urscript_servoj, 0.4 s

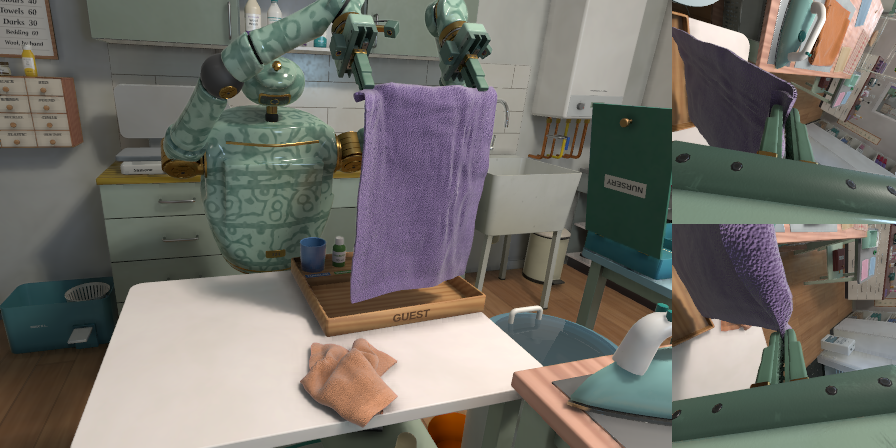R joints 148 -14 -80 47 -140 119 -70, 569 93 487, 72 0 -70, 70 0 72, 4. L joints 149 52 -85 86 127 -115 -17, 575 332 488, 72 1 -70, 70 1 72, 6. Torso joints 209. Base. Camera 1315 -215 495, -89 31 -32, 32 95 4
servoj([2.5747, -0.2359, -1.3890, 0.8236, -2.4352, 2.0726, -1.2234]) # right
rq_move(246) # right
servoj([2.5942, 0.9002, -1.4826, 1.5000, 2.2148, -2.0142, -0.2966]) # left
rq_move(241) # left
set_torso([0.209])
set_base([0.000, 0.000, 0.0000])

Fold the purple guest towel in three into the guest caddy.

servoj([2.5743, -0.2340, -1.3899, 0.8234, -2.4358, 2.0711, -1.2248]) # right
rq_move(255) # right
servoj([2.5946, 0.9005, -1.4828, 1.5009, 2.2135, -2.0141, -0.2959]) # left
rq_move(238) # left
set_base([0.000, 0.000, 0.0003])
